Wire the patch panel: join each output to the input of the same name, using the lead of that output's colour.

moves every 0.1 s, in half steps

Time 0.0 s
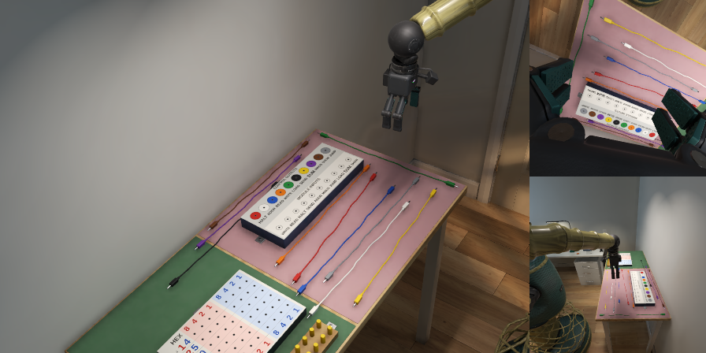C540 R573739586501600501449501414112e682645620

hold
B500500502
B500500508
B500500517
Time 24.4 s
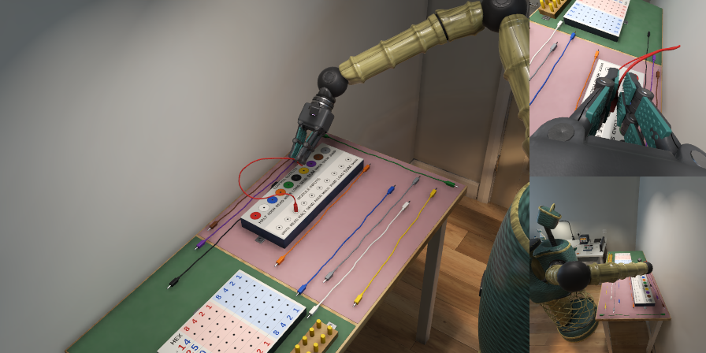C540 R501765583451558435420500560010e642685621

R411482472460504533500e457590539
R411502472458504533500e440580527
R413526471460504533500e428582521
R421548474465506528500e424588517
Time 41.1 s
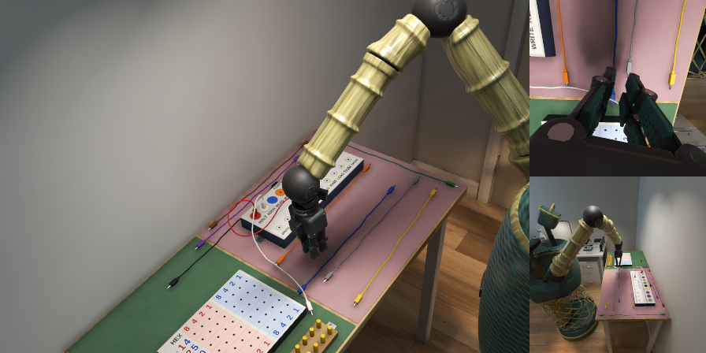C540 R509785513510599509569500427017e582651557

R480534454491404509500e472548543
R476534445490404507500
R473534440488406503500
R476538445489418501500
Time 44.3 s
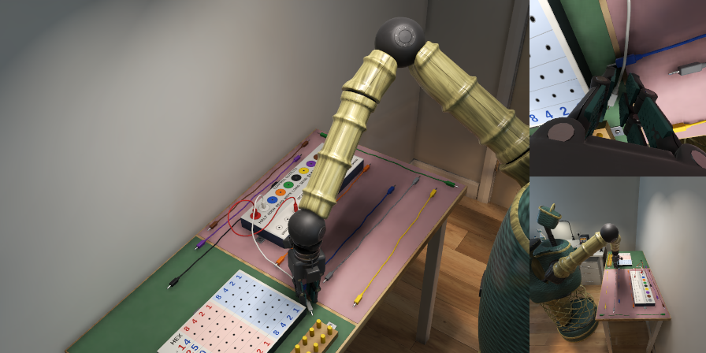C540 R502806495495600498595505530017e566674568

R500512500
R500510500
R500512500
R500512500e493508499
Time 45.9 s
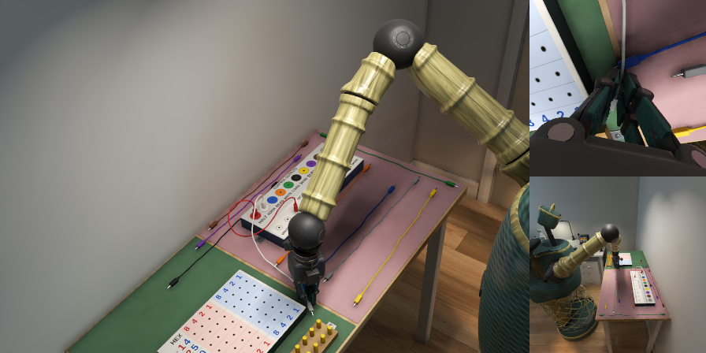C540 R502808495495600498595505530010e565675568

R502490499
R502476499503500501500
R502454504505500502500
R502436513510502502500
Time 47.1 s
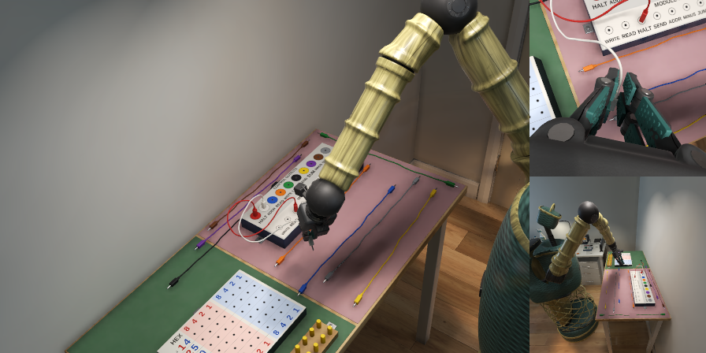C540 R506777527482585549596503528010e587644548

R518460596549504510500e516462419
R516462597548504512500e507470419
R516464597548504512500e497480421
R517468594549504510500e486490425
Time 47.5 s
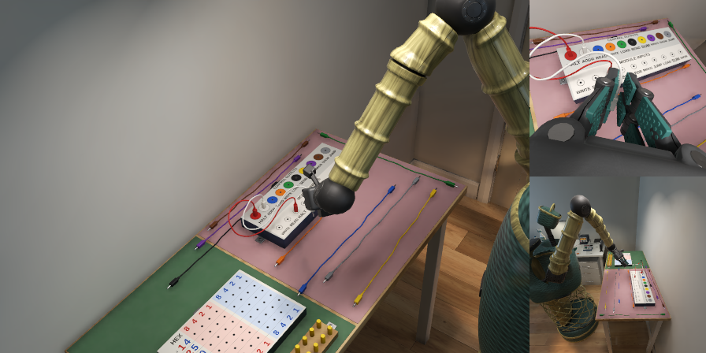C540 R510769548478562575596503527010e590637532

R517482590548504508500e464506426
R514500584549502510500e440524427
R512526574545502509500e416548436
R508548563539502508500e404570480
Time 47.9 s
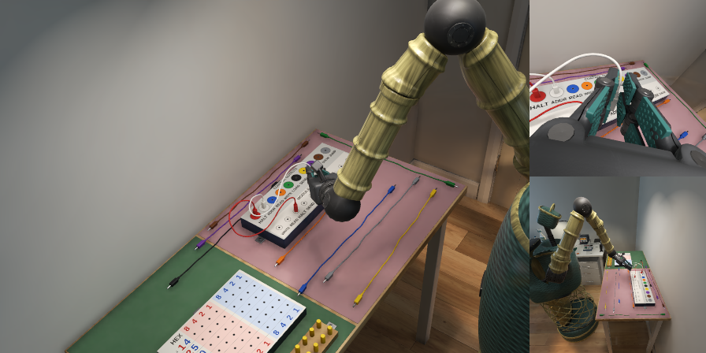C540 R513768566476532591597501525010e579642519

R502560555529502506500e408578527
R498564550520500504500e421574534
R495554545512500501500e442556523
R494540534
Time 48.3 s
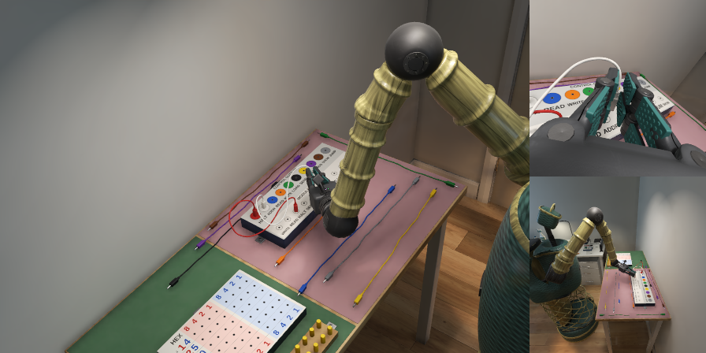C540 R512780577476516596597500525010e563656523

R494526525
R498516519
R500506509
hold
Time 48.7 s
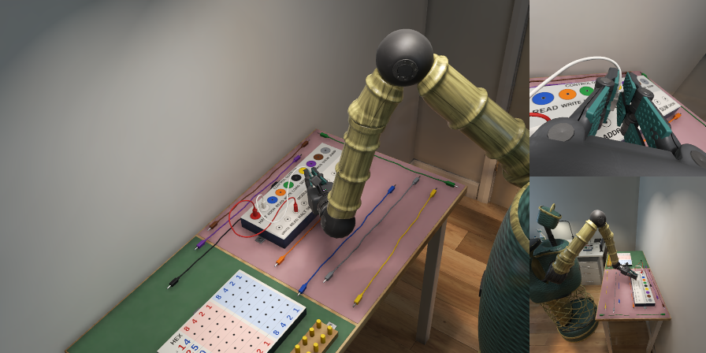C540 R511784581476516596597500525010e560660526

R499500498
hold
R500502500
R501514502
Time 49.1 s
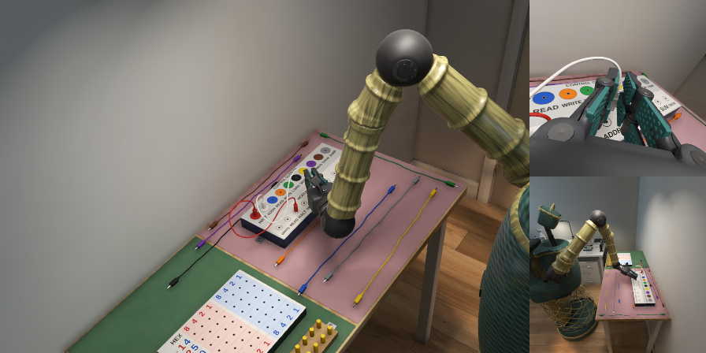C540 R511784581476516596597500525010e560660526

R501524502
R501526502e485520510
R500520500
R502516499
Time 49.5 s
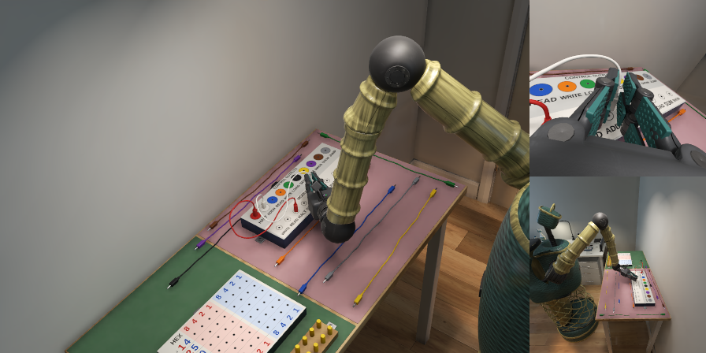C540 R511790581476516596597500525010e557664527

R500512500
R500508500
hold
hold
hold
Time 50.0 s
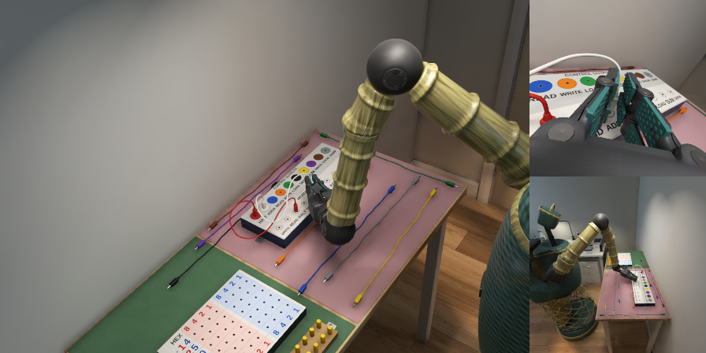C540 R511791581476516596597500525010e555665527

R500506500
R500512500
R500516500
R500518500
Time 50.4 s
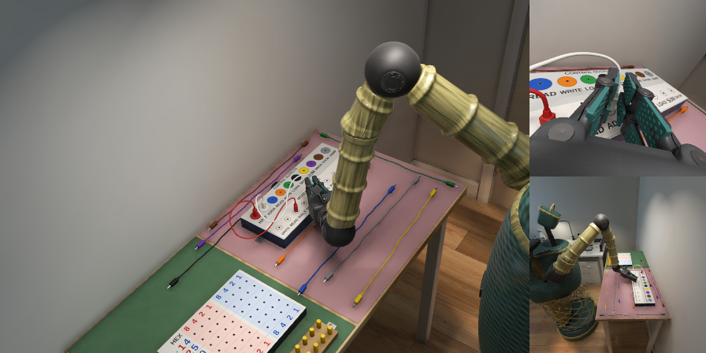C540 R511792581476515596597500525010e554667526

R500518500
hold
hold
R498506501
R498502501496500500512
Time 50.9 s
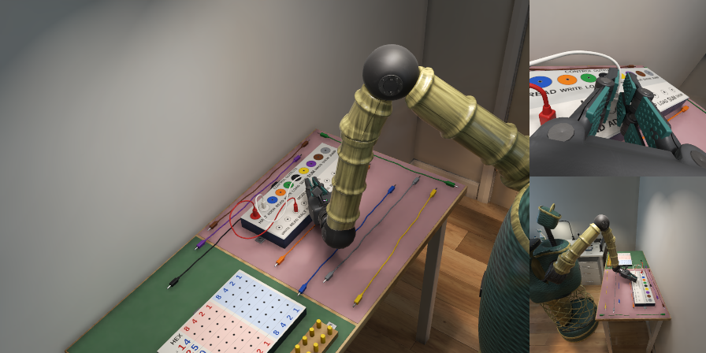C540 R511793581476515596597500525010e553668526

R500500500
hold
hold
hold
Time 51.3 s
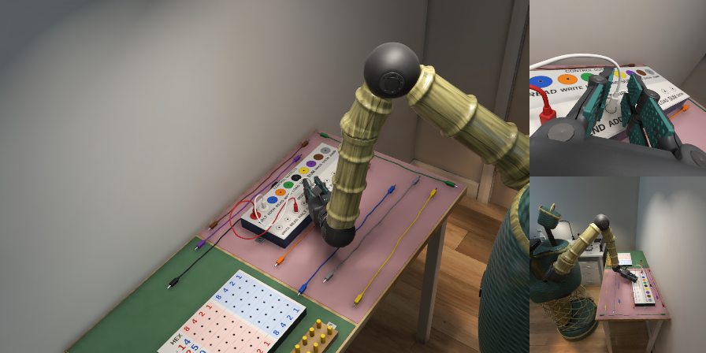C540 R511793581476516596597500525022e554667526

R501496493
R504488480e508486498
R508468465495502498500
R507448454488504497514
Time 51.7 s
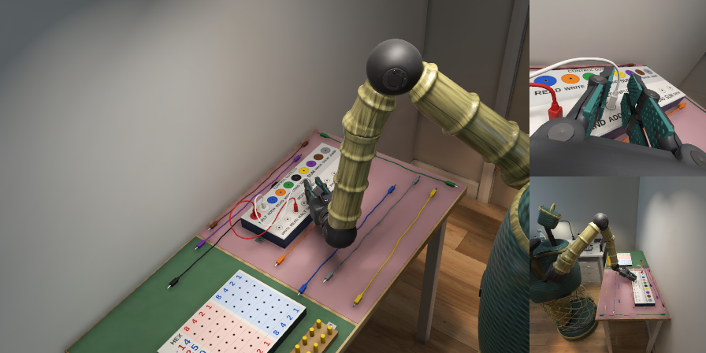C540 R512790577476518595597500524022e557663526

R503424447476510496500e584416508
R496412446466514494500e608408534
R485422447453518494500e610422562
R477444444443522492500e594452583
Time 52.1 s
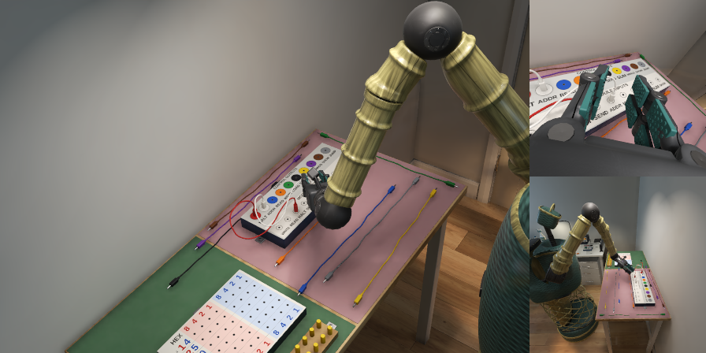C540 R512776567484536592599501517036e576646532

R472478433439522494500e561486595
R471510421437522497500e528516595
R472534414438526501500e502536592
R474548406437528504500e487550588
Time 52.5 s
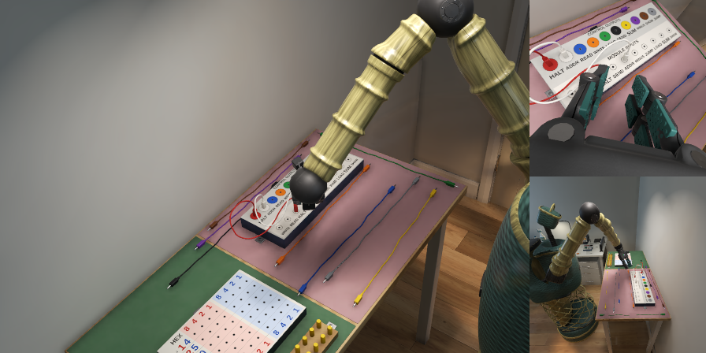C540 R507773552500573568600500499036e584647551

R479556401439534507500e480554578
R483556397444544512500e477556567
R489558390448554516500e477550553
R492560388451558517500e479542539
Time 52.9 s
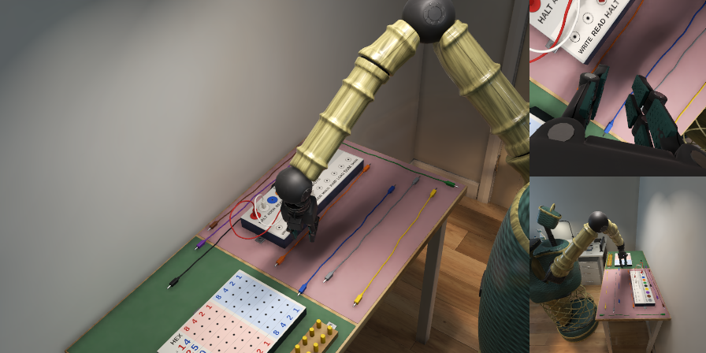C540 R503786527508596527594501466036e579658564

R496560400460552517500e480534523
R496562418468544518500e478526510
R498560445479528512500e476522501
R499556470488516508500e476520496
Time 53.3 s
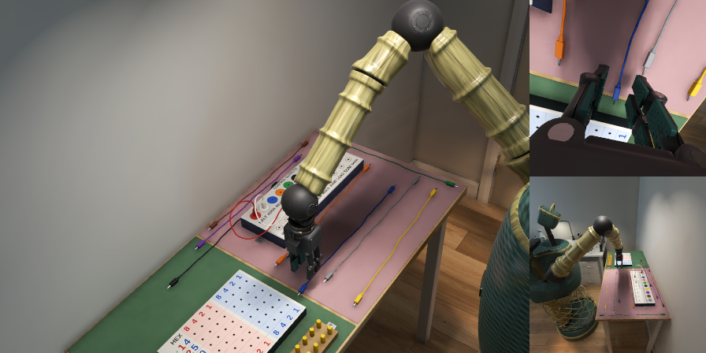C540 R503799510502600502579500439036e574663565

R500544487
R501530497
hold
R500504500
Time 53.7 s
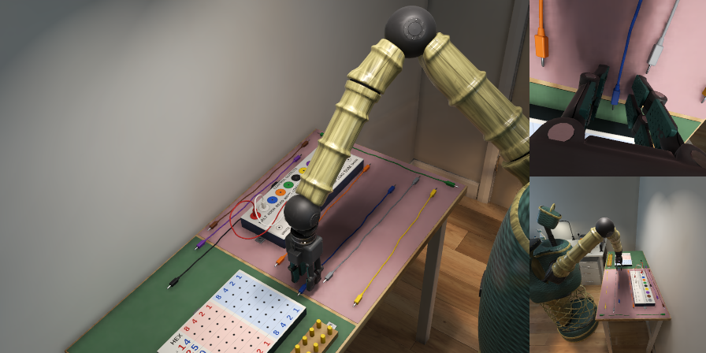C540 R503806508500600500577500437036e570666564

hold
hold
R504508503500488500484
R504518505500480500500
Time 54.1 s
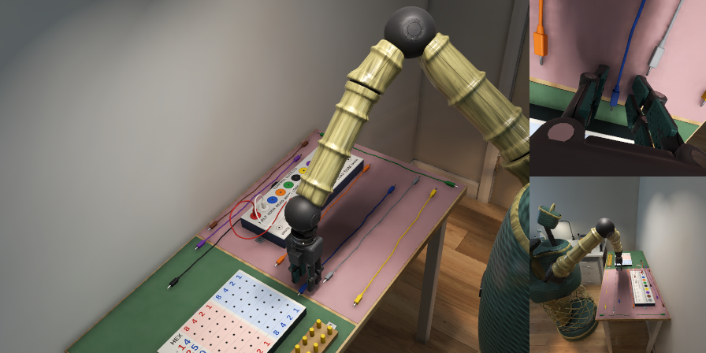C540 R503806509500600500579500439036e570666565

R504522503500484500500
R500520500
R499512498
hold
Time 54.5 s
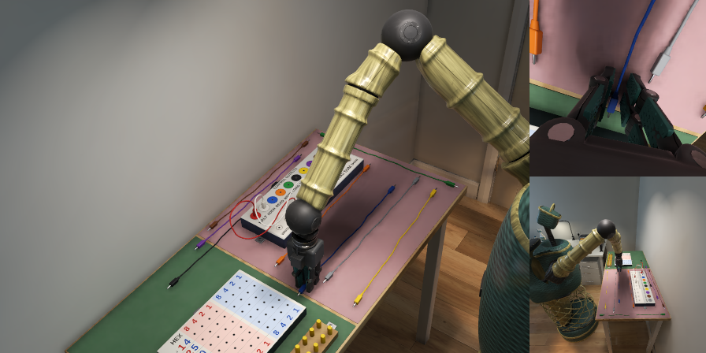C540 R503810509500600501583500445020e569669565

hold
R500504500498500501490
R500504500498500501490
R500504500498500501490
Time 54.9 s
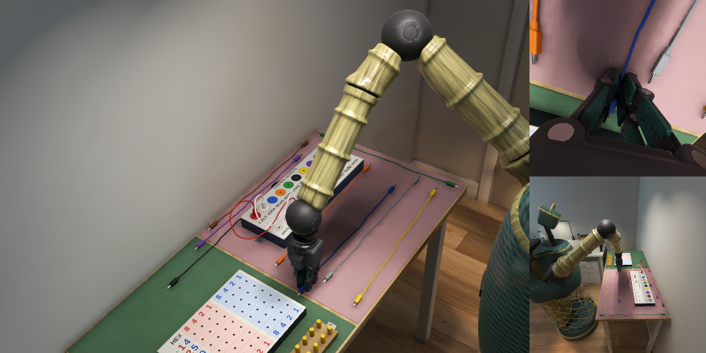C540 R503810509500600500583500445011e569669565

R500504500500500500495
R500504500500500500495
R500504500498500501495
hold
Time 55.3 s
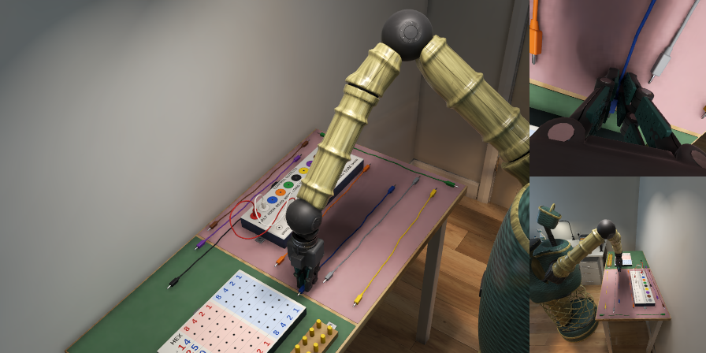C540 R503810509500600500584500445010e569669566

hold
R500492500
R500476500502500499500
R497452504506498495500e515482499
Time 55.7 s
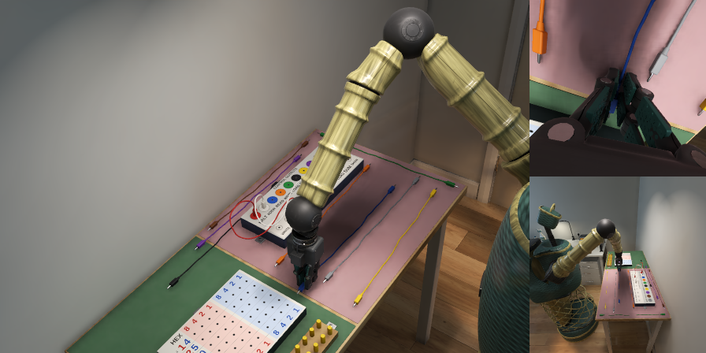C540 R503806509500600501584500445010e570667566

R495436509514494491500e515476490
R492430524524486486500e507470468
R488432535534482479500e494468443
R484440545544478476500e480472421
